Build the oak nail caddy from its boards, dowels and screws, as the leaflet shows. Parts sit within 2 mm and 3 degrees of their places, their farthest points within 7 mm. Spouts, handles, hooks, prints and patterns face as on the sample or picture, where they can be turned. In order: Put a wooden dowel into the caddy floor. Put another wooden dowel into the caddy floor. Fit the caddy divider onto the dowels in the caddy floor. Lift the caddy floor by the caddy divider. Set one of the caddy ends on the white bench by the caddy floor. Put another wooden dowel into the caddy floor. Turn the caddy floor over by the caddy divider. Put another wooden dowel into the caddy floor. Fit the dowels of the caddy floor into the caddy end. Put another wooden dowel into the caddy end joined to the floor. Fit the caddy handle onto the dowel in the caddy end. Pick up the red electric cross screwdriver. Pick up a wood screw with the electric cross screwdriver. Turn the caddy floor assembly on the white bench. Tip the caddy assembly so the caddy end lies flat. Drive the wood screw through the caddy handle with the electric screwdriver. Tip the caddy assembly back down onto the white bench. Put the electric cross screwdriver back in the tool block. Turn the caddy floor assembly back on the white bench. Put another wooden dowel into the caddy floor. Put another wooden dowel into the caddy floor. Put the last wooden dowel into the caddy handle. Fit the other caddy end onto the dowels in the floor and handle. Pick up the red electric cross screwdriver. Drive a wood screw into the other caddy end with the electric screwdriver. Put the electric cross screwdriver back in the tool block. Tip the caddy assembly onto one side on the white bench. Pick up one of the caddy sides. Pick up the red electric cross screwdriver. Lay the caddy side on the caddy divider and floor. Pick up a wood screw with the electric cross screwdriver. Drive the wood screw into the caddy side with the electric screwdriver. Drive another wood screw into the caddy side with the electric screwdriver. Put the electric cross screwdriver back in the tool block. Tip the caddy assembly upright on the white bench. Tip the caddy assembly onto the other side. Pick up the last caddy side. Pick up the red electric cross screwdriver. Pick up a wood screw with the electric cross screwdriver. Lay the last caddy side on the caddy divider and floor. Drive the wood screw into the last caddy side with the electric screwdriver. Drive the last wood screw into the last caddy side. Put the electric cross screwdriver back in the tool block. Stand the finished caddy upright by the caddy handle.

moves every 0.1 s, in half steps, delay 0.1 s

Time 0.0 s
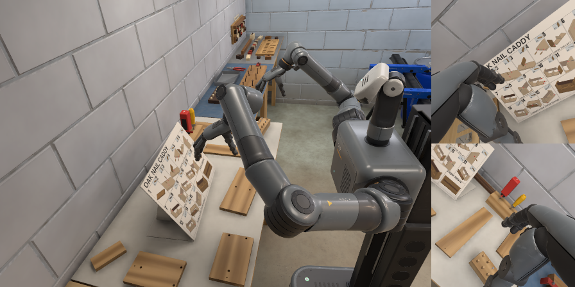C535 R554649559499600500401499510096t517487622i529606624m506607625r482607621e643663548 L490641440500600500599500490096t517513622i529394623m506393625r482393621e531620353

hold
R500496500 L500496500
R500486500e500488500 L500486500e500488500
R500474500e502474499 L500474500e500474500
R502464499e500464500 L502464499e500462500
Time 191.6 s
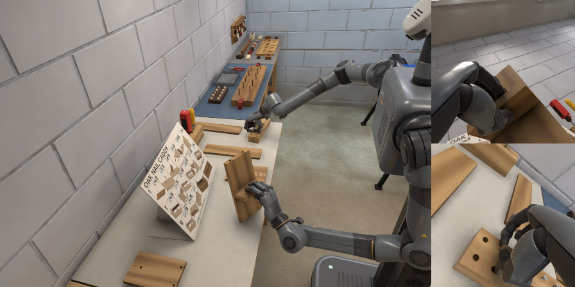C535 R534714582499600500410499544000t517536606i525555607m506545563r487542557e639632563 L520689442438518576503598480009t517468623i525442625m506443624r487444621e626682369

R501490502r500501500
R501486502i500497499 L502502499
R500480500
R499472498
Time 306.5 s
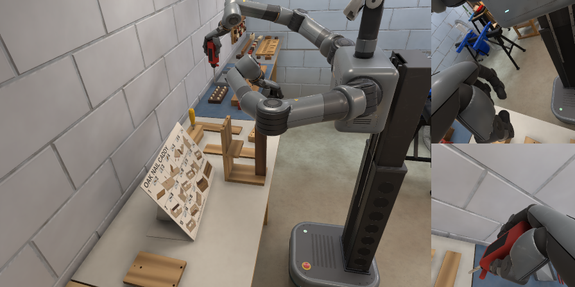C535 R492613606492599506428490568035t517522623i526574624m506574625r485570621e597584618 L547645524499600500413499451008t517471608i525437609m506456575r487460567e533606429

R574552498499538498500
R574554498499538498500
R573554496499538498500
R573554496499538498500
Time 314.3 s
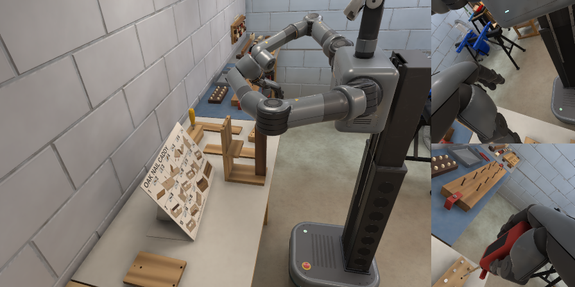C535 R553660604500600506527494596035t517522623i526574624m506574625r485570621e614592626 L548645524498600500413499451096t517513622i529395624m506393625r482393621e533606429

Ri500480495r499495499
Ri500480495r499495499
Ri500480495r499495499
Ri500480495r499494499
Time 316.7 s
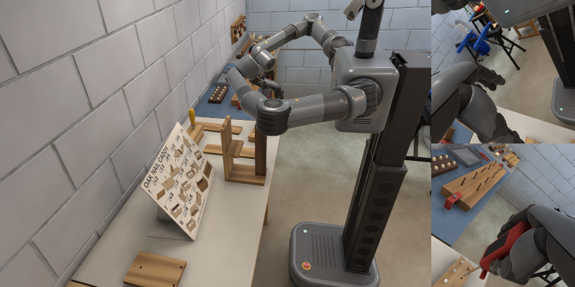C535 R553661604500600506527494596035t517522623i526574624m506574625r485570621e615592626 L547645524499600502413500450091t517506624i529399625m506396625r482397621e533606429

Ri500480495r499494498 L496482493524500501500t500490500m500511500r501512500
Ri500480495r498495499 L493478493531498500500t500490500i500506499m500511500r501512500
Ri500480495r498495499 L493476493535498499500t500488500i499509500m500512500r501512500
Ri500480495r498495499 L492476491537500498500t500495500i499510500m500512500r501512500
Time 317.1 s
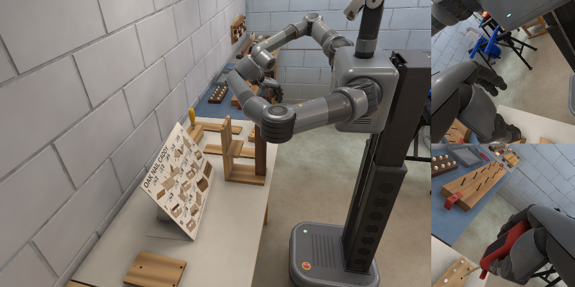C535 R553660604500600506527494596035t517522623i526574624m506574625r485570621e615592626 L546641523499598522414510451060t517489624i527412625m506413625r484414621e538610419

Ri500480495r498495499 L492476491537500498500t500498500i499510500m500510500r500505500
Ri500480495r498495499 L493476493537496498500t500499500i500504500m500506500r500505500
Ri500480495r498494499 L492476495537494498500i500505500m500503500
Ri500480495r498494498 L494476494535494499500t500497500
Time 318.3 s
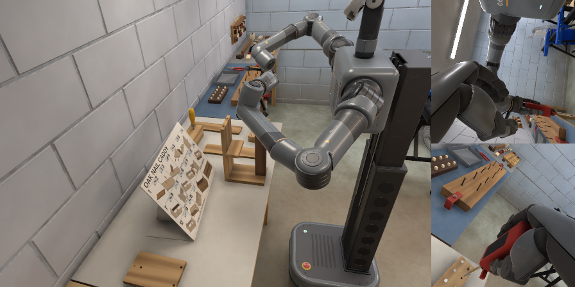C535 R553660604500600506527494596035t517522623i526574624m506574625r485570621e615592626 L541624522489552585422549460039t517481624i526425624m506425624r485425621e559635397

Ri500480495r498495499 L493476497531478497500
Ri500480495r498495499 L492480498529478498500
Ri500480495r498495499 L490486499528480496500
Ri500480495r498495499 L485492498527478495500
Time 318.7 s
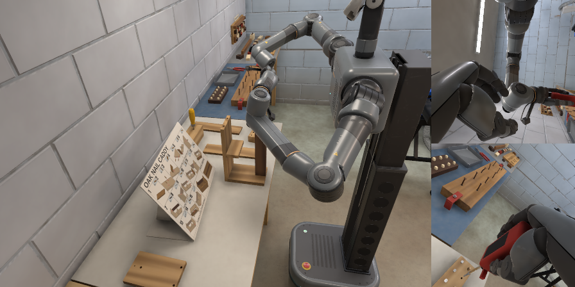C535 R553660604500600506527494596035t517522623i526574624m506574625r485570621e615592626 L538618522475532591430559460039t517481624i526425624m506425624r485425621e569647397

Ri500480495r498495499 L477498498527474495500
Ri500480495r498495499 L476500499525472494500
Ri500480495r498495499 L476502499522472493500
Ri500480495r498495499 L474502500519470493500
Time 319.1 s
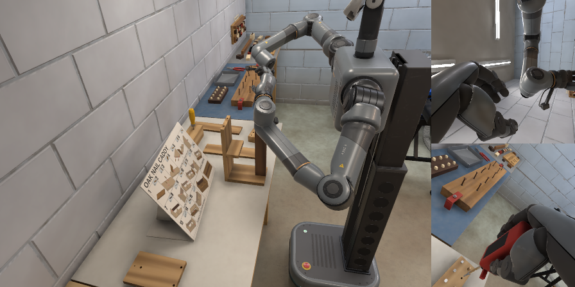C535 R553660604500600506527494596035t517522623i526574624m506574625r485570621e615592626 L533617522461517590439569460039t517481624i526425624m506425624r485425621e577657400

Ri500480495r498495499 L474502500518470491500
Ri500480495r498495499 L474502500518470491500
Ri500480495r498495499 L474502500517470489500
Rt507550475i500480495r498495499 L475500502513468487500
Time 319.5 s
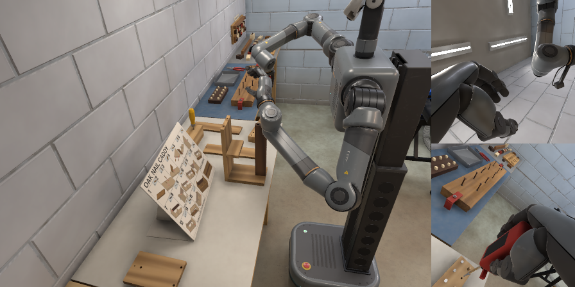C535 R553660604500600506527494596035t517522623i526574624m506574625r485570621e614592626 L526617521440508580455579459039t517481624i526425624m506425624r485425621e589672411

Ri500480495r498495499 L477500501510470489500
Ri500480495r498495499 L487500499506482494500
Ri500480495r498495499
Ri500480495r498495499
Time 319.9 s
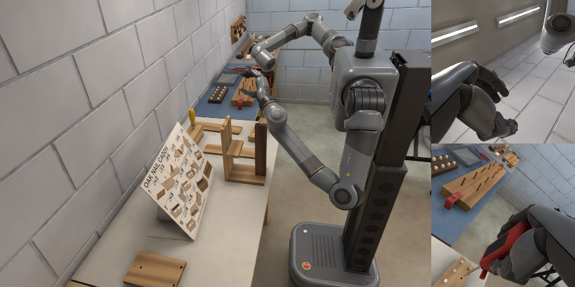C535 R553660604500600506527494596035t517522623i526574624m506574625r485570621e614592626 L521618521428508569468585457039t517481624i526425624m506425624r485425621e594676417

Ri500480495r498495499
Ri500480495r498495499
Ri500480495r498495499 L500498500
Ri500480495r498495499 L494498502501492494500
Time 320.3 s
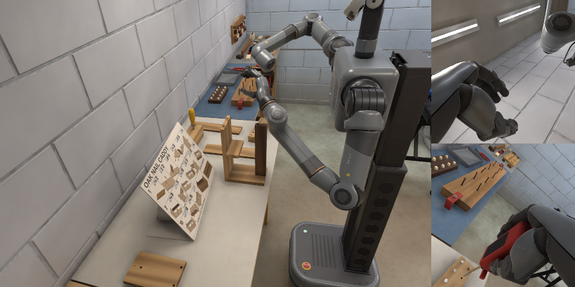C535 R553660604500600506527494596035t517522623i526574624m506574625r485570621e614592626 L521618521428507569468585457039t517481624i526425624m506425624r485425621e594676417

Ri500480495r498495499 L484500501504480488500
Ri500480495r498495499 L477498501508470486500
Ri500480495r498495499 L472498501506468484500
Ri500480495r498495499 L475500502503468482500
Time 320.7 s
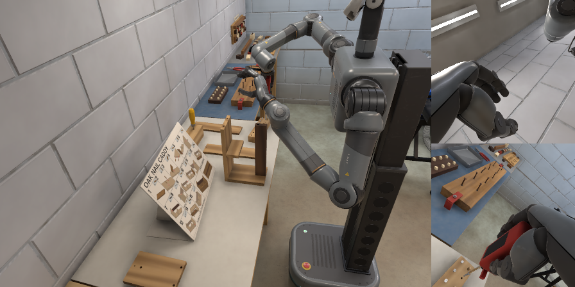C535 R553660604500600506527494596035t517522623i526574624m506574625r485570621e614592626 L517618521418512556483588457039t517481624i526425624m506425624r485425621e596680425

Ri500480495r498495499 L478504502500470481500
Ri500480495r498495499 L482508502499470479500
Ri500480495r498495499 L487514501498470478500
Ri500480495r498495499 L492520503495472477500
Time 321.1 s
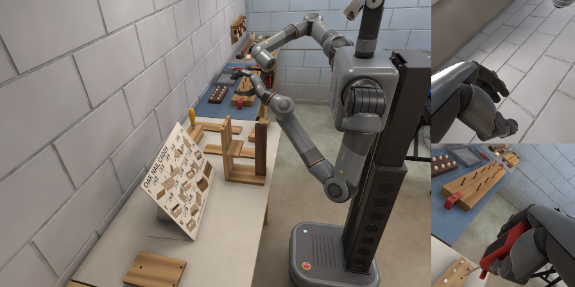C535 R553660604500600506527494596035t517522623i526574624m506574625r485570621e614592626 L512619521411523539504589455039t517481624i526425624m506425624r485425621e594681431

Ri500480495r498495499 L493522504495472477500e489504542
Ri500480495r498495499 L492524503494474475500e482502542
Ri500480495r498495499 L492524503493476474500e469498536
Ri500480495r498495499 L489524502493476474500e456492535
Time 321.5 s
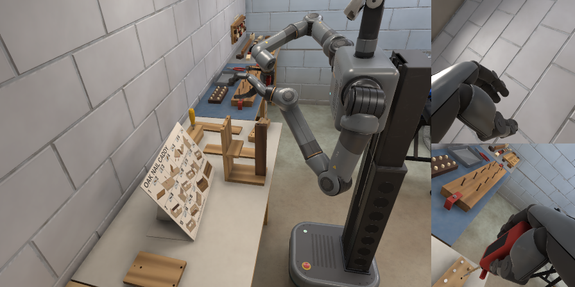C535 R553661604500600506527494596035t517522623i526574624m506574625r485570621e614592626 L510625521411543517532584456039t517481624i526425624m506425624r485425621e589682442

Ri500480495r498495499 L489524502490478473500e450488534
Ri500480495r498495499 L490524504488480470500e445482533
Ri500480495r498495499 L492522503488482470500e438476532
Ri500480495r498495499 L491522501488482470500e438474530
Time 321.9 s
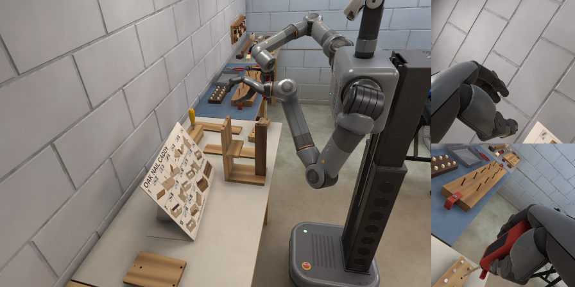C535 R553660604500600506527494596035t517522623i526574624m506574625r485570621e614592626 L508631521421561499555571457040t517481624i526425624m506425624r485425621e577678449

Ri500480495r498495499 L489524502488482470500e445472533
Ri500480495r498495499 L489522502488484470500e451470536
Ri500480495r498495499 L489522502487486468500e455470533
Ri500480495r498495499 L489522502487490468500e455468531
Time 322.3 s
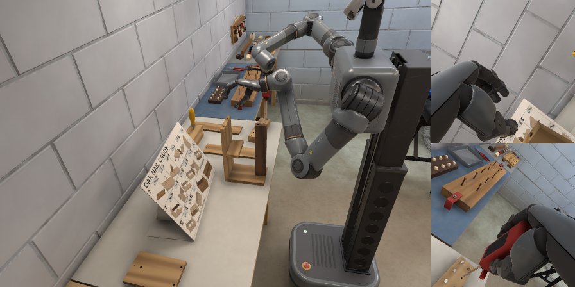C535 R553660604500600506527494596035t517522623i526574624m506574625r485570621e614592626 L506637521438576484575552459040t517481624i526425624m506425624r485425621e566672456

Ri500480495r498495499 L488520500487492465500e465472531
Ri500480495m500474489r498495499 L488520500487492465500
Ri500480495r498495499 L489522502487492468500
Ri500480495r498495499 L488526500488492470500
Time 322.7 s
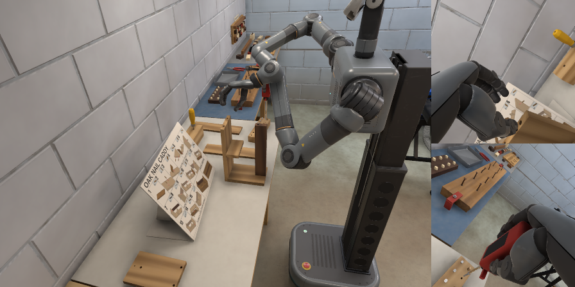C535 R553660604500600506527494596035t517522623i526574624m506574625r485570621e614592626 L504642521461588472588527461040t517481624i526425624m506425624r485425621e561667464

Ri500480495r498495499 L489528498489494471500
Ri500480495r498495499 L489532493492496477500
Ri500480495r498495499 L488536489495496484500
Ri500480495r498495499 L491532486496498490500
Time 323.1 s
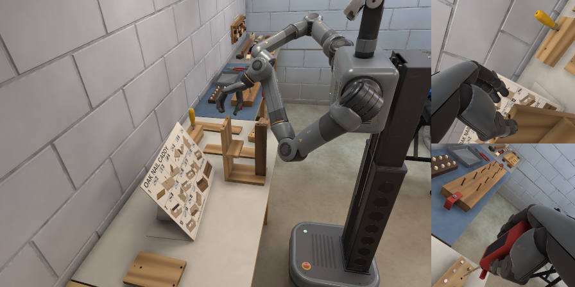C535 R553661604500600506527494596035t517522623i526574624m506574625r485570621e614592626 L502649520480591464593506464040t517481624i526425624m506425624r485425621e561665468

Ri500480495r498495499 L495524489
R502496499i500480495r498495499 L498514494
Ri500480495r498495499 L501504497
Ri500480495r498495499
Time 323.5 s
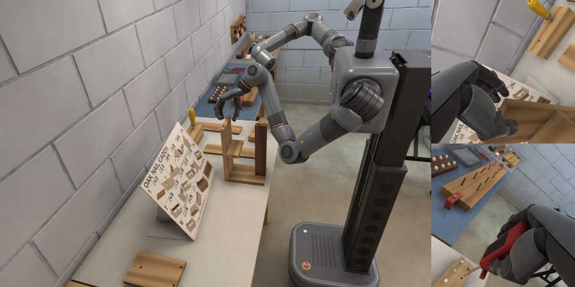C535 R553660604500600506527494596035t517522623i526574624m506574625r485570621e615592626 L501654518483591463593503464040t517481624i526425624m506425624r485425621e562667466

Ri500480495r498495499
Ri500480495r498495499
Ri500480495r498495499
Ri500480495r498495499
Ri500480495r498495499 L501500497
Ri500480495r498495499
Ri500480495r498495499
Ri500480495r498495499
Ri500480495r498495499
Ri500480495r498495499 E502500
Ri500480495r498495499 E518500
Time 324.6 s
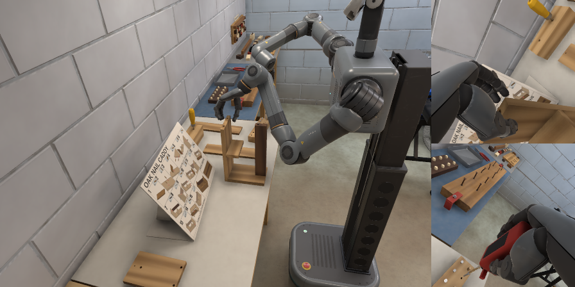C535 R553660604500600506527494596035t517522623i526574624m506574625r485570621e615592626 L501654518483591463593503464040t517481624i526425624m506425624r485425621e562667466

Ri500480495r498495499 E544500
Ri500480495r498495499 E567500
Ri500480495r498495499 E573500
Ri500480495r498495499 E555500
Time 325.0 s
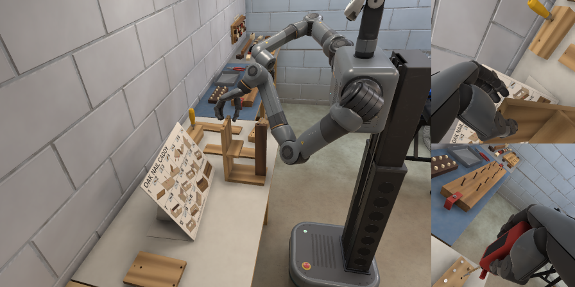C535 R553660604500600506527494596035t517522623i526574624m506574625r485570621e615592626 L501654518483591463593503464040t517481624i526425624m506425624r485425621e562667466

Ri500480495r498495499
Ri500480495r498495499
Ri500480495r498495499
Ri500480495r498495499
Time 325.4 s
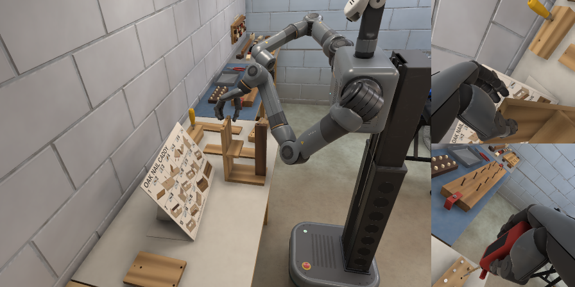C535 R553660604500600506527494596035t517522623i526574624m506574625r485570621e615592626 L501654518483591463593503464040t517481624i526425624m506425624r485425621e562667466

Ri500480495r498495499
Ri500480495r498495499
Ri500480495r498495499
Ri500480495r498495499 L500502498
Ri500480495r498495499 L501506496
Ri500480495r498495499 L500512492499500502500
Ri500480495r498495499 L500518490
Ri500480495r498495499 L500518490
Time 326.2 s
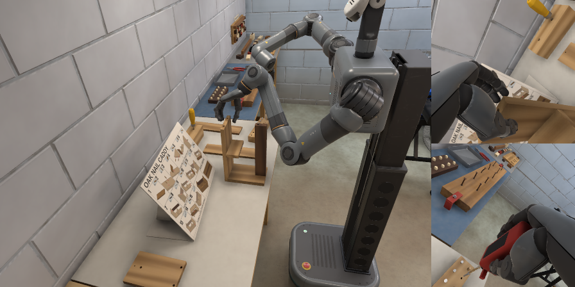C535 R553660604500600506527494596035t517522623i526574624m506574625r485570621e615592626 L501655517482591462593504464040t517481624i526425624m506425624r485425621e563668465

Ri500480495r498495499 L498516490
Ri500480495r498495499 L498512492
Ri500480495r498495499 L499506496
Ri500480495r498495499
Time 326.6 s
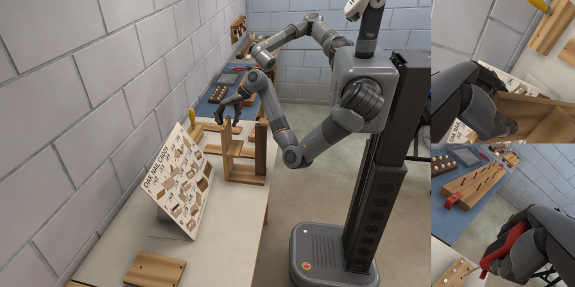C535 R553660604500600506527494596035t517522623i526574624m506574625r485570621e615592626 L501659515482591462593504464040t517481624i526425624m506425624r485425621e564670462

Ri500480495r498495499
Ri500480495r498495499
Ri500480495r498495499
Ri500480495r498495499 Lt500498499r500501500
Ri500480495r498495499 Lt500494499i500504500m500504500r500505500
Ri500480495r498495499 Lt500495500
Ri500480495r498495499 Li500504500m500504500r500505500
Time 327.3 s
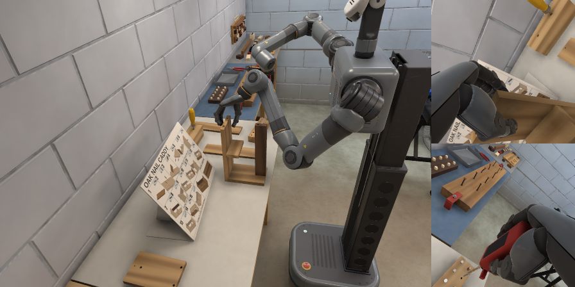C535 R553660604500600506527494596035t517522623i526574624m506574625r485570621e615592626 L500659516482591462593504464037t517479623i526426624m506426624r485426621e564670462

Ri500480495r498495499 Lt500497500i500504500m500504500r500505500
Ri500480495r498495499 Lt500496500i500504500m500504500r500505500
Ri500480495r498495499 Lt500496500i500504500m500504500r500505500
Ri500480495r498495499 Lt500497500i500504500m500504500r500505500
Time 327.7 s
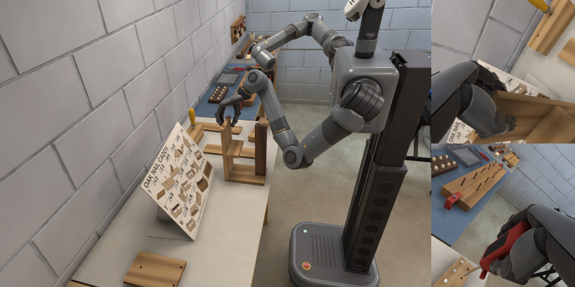C535 R553660604500600506527494596035t517522623i526574624m506574625r485570621e615592626 L500659516482591462593504464025t517474623i525432624m506432624r486433621e564670462

Ri500480495r498495499 Lt500497500i500504500m500504500r500505500
Ri500480495r498495499 Lt500496500i500504500m500504500r500505500
Ri500480495r498495499 Lt500496500i500504500m500504500r500505500
Ri500480495r498495499 Lt500496500i500504500m500504500r500505500
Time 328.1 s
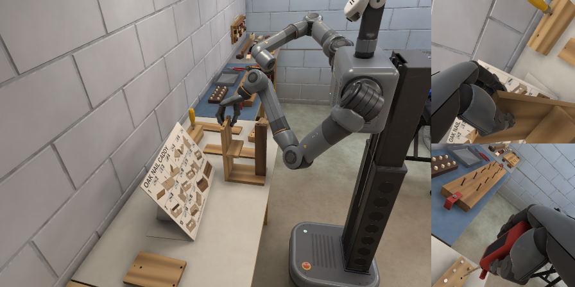C535 R553660604500600506527494596035t517522623i526574624m506574625r485570621e615592626 L500659516482591462593504464018t517471624i525436624m506436624r486439621e564670462

Ri500480495r498495499 Lt500496500i500504500m500504500r500503500
Ri500480495r498495499 Lt500501500i500499500m500504500r500500499
Ri500480495r498495499 Lt500496499i500501500m500501500r500502499
Ri500480495r498495499 L501502498t502475491i499513495m500505497r500504498
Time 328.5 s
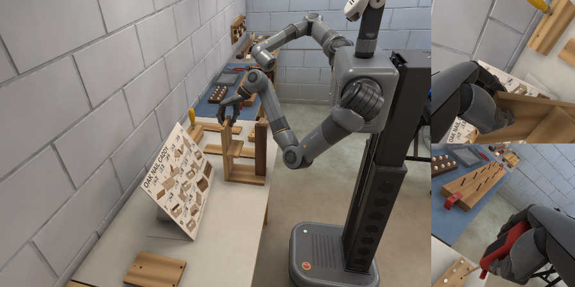C535 R553660604500600506527494596035t517522623i526574624m506574625r485570621e615592626 L500659516482591462593504464014t517469624i525438625m506440625r486441621e564670462

Ri500480495r498495499 Lt506458478i498523490m500511494r500506498
Ri500480495r498495499 Lt508451469i498528485m500515492r501508497
Ri500480495r498495499 Lt508453470i498528486
Ri500480495r498495499
Ri500480495r498495499
Ri500480495r498495499 Lm500516492
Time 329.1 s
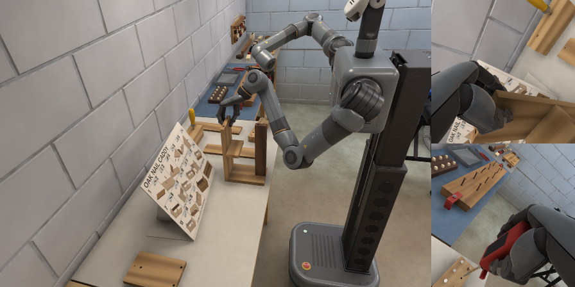C535 R553660604500600506527494596035t517522623i526574624m506574625r485570621e615592626 L501659516482591462593504464009t516465623i525439624m506440624r486441621e564670462

Ri500480495r498495499
Ri500480495r498495499
Ri500480495r498495499
Ri500480495r498495499
Ri500480495r498495499
Ri500480495r498495499
Ri500480495r498495499
Ri500480495r498495499
Ri500480495r498495499
Ri500480495r498495499
Ri500480495r498495499 L499498496502500500500
Ri500480495r498495499 L497496488506500499500
Ri500480495r498495499 L493494477508498498500
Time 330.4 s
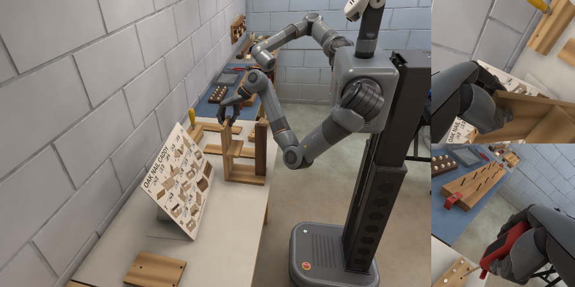C535 R553660604500600506527494596035t517522623i526574624m506574625r485570621e615592626 L501659515482591462593504464009t516465623i525439624m506440624r486441621e564670462

Ri500480495r498495499 L490490465512498497500e496502474
Ri500480495r498495499 L488490458516500496500e492502457
Ri500480495r498495499 L485490446521500495500e491500445
Ri500480495r498495499 L483490436525500492500e499502441
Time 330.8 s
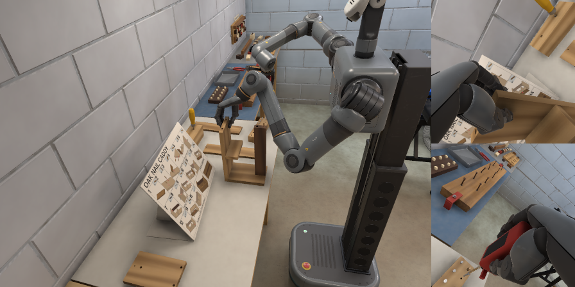C535 R553660604500600506527494596035t517522623i526574624m506574625r485570621e615592626 L499658510484594470593505464009t516465623i525439624m506440624r486441621e564670456

Ri500480495r498495499 L479492427527500492500e513510452
Ri500480495r498495499 L477496419531500491500e527518465
Ri500480495r498495499 L476502415533500490500e534520472
Ri500480495r498495499 L476506413535498490500
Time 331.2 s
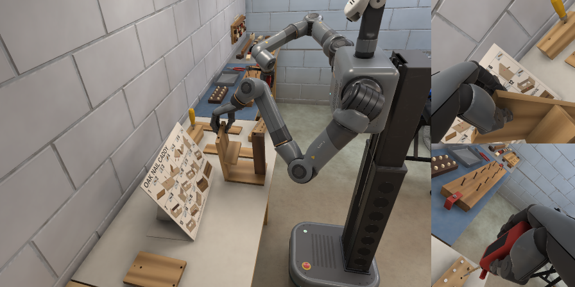C535 R553660604500600506527494596035t517522623i526574624m506574625r485570621e615592626 L494656493491599494594507466009t516465623i525439624m506440624r486441621e568674444

Ri500480495r498495499 L476514413535498490500
Ri500480495r498495499 L476520415535500490500e529514475
Ri500480495r498495499 L477526417533500490500e526508459
Ri500480495r498495499 L477530419533500490500e523506464
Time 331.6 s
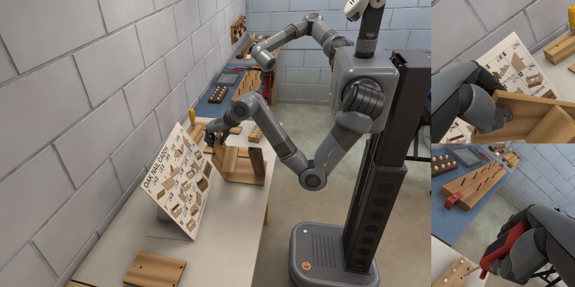C535 R553660604500600506527494596035t517522623i526574624m506574625r485570621e615592626 L490658477498598517594508468009t516465623i525439624m506440624r486441621e573676441

Ri500480495r498495499 L478536421535500490500
Ri500480495r498495499 L478542423535498490500t509454471i498529485
Ri500480495r498495499 L480546429533498490500
Ri500480495r498495499 L480550431533500490500
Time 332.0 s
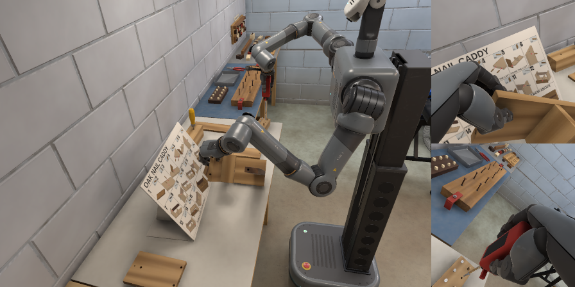C535 R553660604500600506527494596035t517522623i526574624m506574625r485570621e615592626 L485666460505590543595509470009t516465623i525439624m506440624r486441621e578677435

Ri500480495r498495499 L481556435535500490500
Ri500480495r498495499 L482560439535500492500
Ri500480495m500474488r498495499 L485564442533500492500
Ri500480495r498495499 L485568446533498490500
